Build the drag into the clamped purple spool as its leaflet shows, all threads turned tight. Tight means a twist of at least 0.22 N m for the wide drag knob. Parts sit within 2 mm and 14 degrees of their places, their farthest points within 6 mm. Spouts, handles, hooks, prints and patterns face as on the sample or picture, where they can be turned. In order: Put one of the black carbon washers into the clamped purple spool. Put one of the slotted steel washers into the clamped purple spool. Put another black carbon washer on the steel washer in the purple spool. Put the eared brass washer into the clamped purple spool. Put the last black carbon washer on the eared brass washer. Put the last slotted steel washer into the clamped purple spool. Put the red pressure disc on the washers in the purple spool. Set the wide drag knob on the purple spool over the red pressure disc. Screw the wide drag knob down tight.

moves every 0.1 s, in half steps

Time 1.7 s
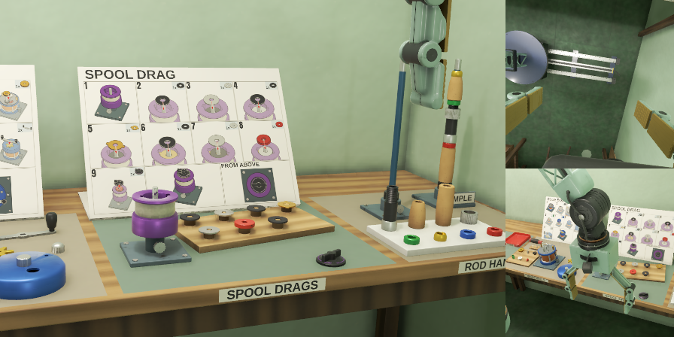C514 R561522403500600500593500536176e492346377

R500500500500500500460
R497500506500500500460
R494502513500502500460
R486506528500504500460
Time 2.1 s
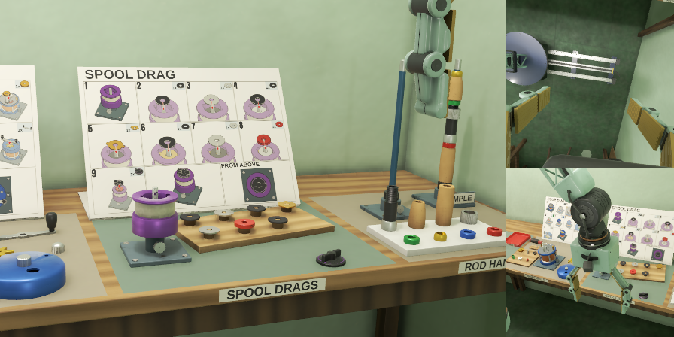C514 R561522405500600500594500535148e491346377

R478508545500506500460
R471510565500510500460
R463512580500514500460
R459516590500516500460
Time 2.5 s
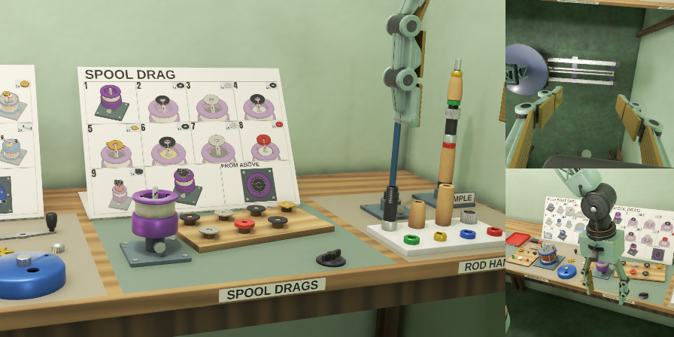C514 R554525420500600499596500527105e489347385

R457516593501516501460
R457516593503516500460
R457516593504518501464
R455514594504518501500
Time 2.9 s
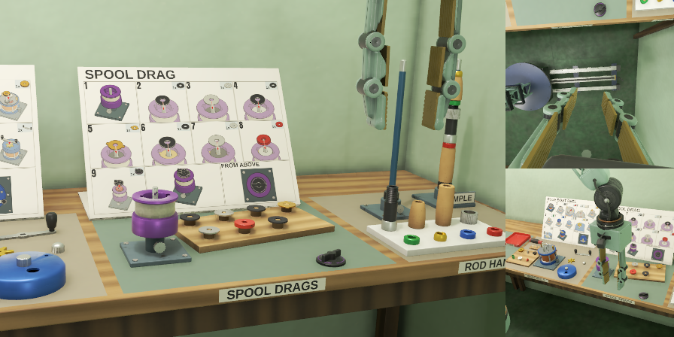C514 R544528440501600499599500514048e486350398

R458516594504516501500
R455516594504516501500
R457516593503518503500
R457514593503518503500
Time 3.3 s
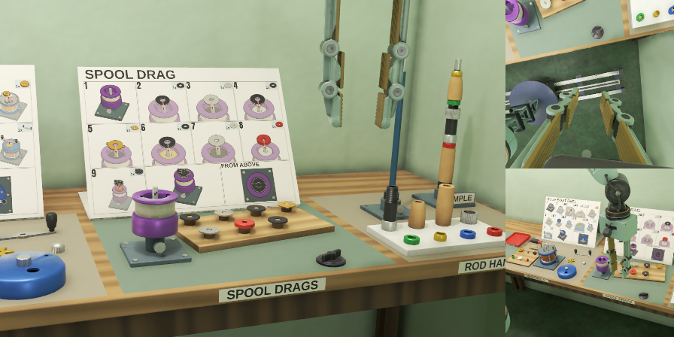C514 R534532461500600498600500501047e482353411

R458516594504516501500
R458516594504516501500
R458514594504516501500
R457516593504516501500
